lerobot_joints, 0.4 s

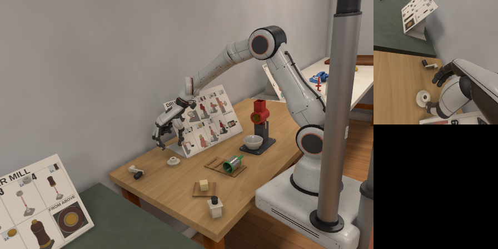R joints -10 25 97 31 48 -92, 655 221 927, -1 -1 -100, 50 87 -1, 60, tips 21 26 177, 33 107 178, 9 107 178, -14 57 94, -31 56 84. Torso joints 478. Base. Camera -344 793 1480, 77 -52 -37, -59 -80 -11
{"j1.pos": -9.9, "j2.pos": 25.0, "j3.pos": 96.7, "j4.pos": 30.7, "j5.pos": 48.5, "j6.pos": -91.7, "grip.pos": 44, "thumb_x.pos": 21.3, "thumb_y.pos": 25.9, "thumb_z.pos": 176.7, "index_x.pos": 33.2, "index_y.pos": 107.0, "index_z.pos": 178.1, "middle_x.pos": 8.7, "middle_y.pos": 106.6, "middle_z.pos": 177.9, "ring_x.pos": -14.2, "ring_y.pos": 56.8, "ring_z.pos": 93.5, "little_x.pos": -30.7, "little_y.pos": 55.5, "little_z.pos": 84.2, "t1.pos": 478.4, "forward.pos": 0.0, "left.pos": 0.0, "turn_left.pos": 0.0}

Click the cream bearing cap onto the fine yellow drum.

{"j1.pos": -9.9, "j2.pos": 25.6, "j3.pos": 97.5, "j4.pos": 33.2, "j5.pos": 46.8, "j6.pos": -93.4, "grip.pos": 44, "thumb_x.pos": 21.3, "thumb_y.pos": 26.3, "thumb_z.pos": 176.5, "index_x.pos": 33.2, "index_y.pos": 107.1, "index_z.pos": 178.1, "middle_x.pos": 8.7, "middle_y.pos": 106.6, "middle_z.pos": 177.9, "ring_x.pos": -14.3, "ring_y.pos": 56.8, "ring_z.pos": 93.5, "little_x.pos": -29.9, "little_y.pos": 56.3, "little_z.pos": 84.0, "t1.pos": 478.4, "forward.pos": -0.1, "left.pos": 0.0, "turn_left.pos": 0.0}
